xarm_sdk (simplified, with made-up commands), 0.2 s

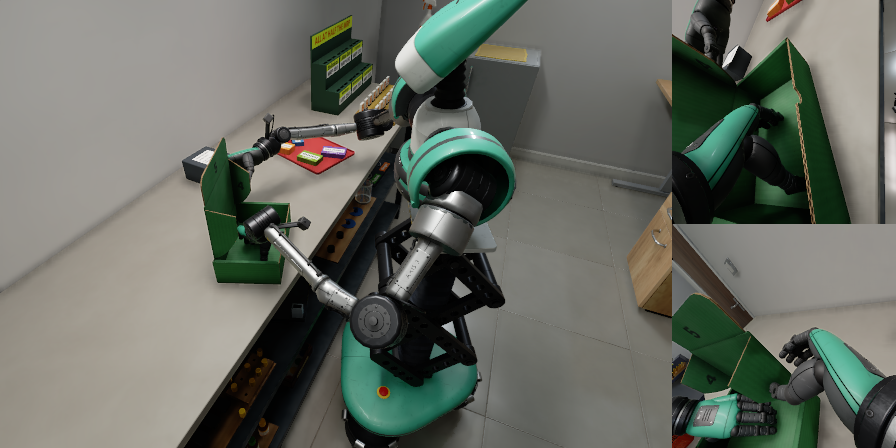R 560 -57 994, 0 93 -36, 100 0 2, 42, tips 15 17 124, 21 75 125, 4 75 125, -12 75 122, -27 79 109. L 472 86 865, 12 2 -99, -32 95 -2, 96, tips 16 10 122, 22 -106 124, 4 -106 125, -13 -107 122, -28 -104 102. Base. Camera 261 836 1594, 1 -77 -63, -100 -3 3
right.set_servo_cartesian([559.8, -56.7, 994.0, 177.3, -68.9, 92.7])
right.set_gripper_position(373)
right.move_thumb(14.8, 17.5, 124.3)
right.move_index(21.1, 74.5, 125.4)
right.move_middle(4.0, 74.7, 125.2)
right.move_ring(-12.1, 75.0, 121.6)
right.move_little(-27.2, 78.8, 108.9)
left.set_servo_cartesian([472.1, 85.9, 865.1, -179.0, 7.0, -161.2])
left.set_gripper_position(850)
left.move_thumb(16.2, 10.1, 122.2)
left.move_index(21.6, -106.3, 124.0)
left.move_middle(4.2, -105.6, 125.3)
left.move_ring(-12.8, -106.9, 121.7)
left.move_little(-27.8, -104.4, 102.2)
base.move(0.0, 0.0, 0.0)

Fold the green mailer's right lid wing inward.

right.set_servo_cartesian([565.6, -41.9, 993.6, 177.4, -68.8, 93.4])
right.set_gripper_position(303)
right.move_thumb(14.8, 21.5, 124.3)
right.move_index(21.1, 69.5, 125.4)
right.move_middle(4.0, 69.7, 125.2)
right.move_ring(-12.1, 70.0, 121.6)
right.move_little(-27.1, 73.5, 109.0)
left.set_servo_cartesian([469.7, 89.2, 854.0, -180.7, 6.2, -161.4])
left.set_gripper_position(766)
left.move_thumb(18.0, 8.2, 123.2)
left.move_index(21.3, -107.2, 123.4)
left.move_middle(6.0, -93.9, 127.6)
left.move_little(-27.9, -103.9, 102.7)
base.move(0.1, 0.0, 0.0)
